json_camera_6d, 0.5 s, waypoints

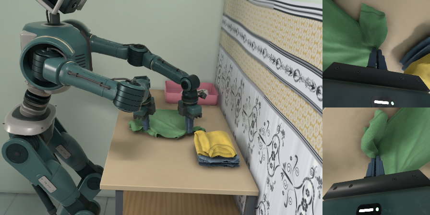R -63 81 1459, 7 83 55, 39 -54 75, 2. L 118 94 1460, 1 92 40, 51 34 -79, 4. Base. Camera 646, 6 -93 -37
{"right": {"position": [-0.063, 0.081, 1.459], "rotation": [-0.918, -0.161, 0.363, 0.390, -0.536, 0.749], "gripper": 0.002}, "left": {"position": [0.118, 0.094, 1.460], "rotation": [0.862, -0.208, 0.462, 0.507, 0.338, -0.793], "gripper": 0.004}, "base": [0.000, 0.000, 0.000]}

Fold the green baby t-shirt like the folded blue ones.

{"right": {"position": [-0.065, 0.081, 1.457], "rotation": [-0.917, -0.161, 0.364, 0.392, -0.535, 0.749], "gripper": 0.018}, "left": {"position": [0.120, 0.095, 1.457], "rotation": [0.862, -0.211, 0.462, 0.508, 0.338, -0.793], "gripper": 0.019}, "base": [0.000, 0.000, 0.000]}
